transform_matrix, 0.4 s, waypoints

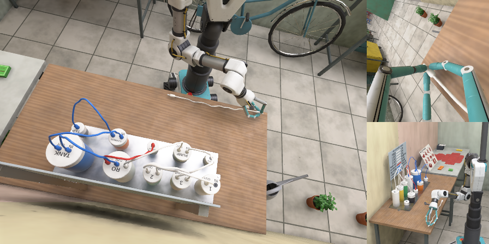R 441 212 35, 23 73 -64, -20 -61 -77, 8, tips 0 -9 196, 11 4 197, -11 3 198. Base. Camera 808 -358 909, -36 17 -92, 13 98 13
matrix: 0.952 -0.198 0.235 0.441 -0.307 -0.611 0.730 0.212 -0.001 -0.767 -0.642 0.035; gripper: 0.008; thumb: 0.000 -0.009 0.196; index: 0.011 0.004 0.197; middle: -0.011 0.003 0.198
base: 0.000 0.000 0.000

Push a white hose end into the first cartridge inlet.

matrix: 0.952 -0.197 0.234 0.441 -0.306 -0.611 0.730 0.212 -0.001 -0.767 -0.642 0.037; gripper: 0.000; thumb: 0.000 -0.004 0.195; index: -0.006 -0.003 0.191; middle: 0.007 -0.002 0.191
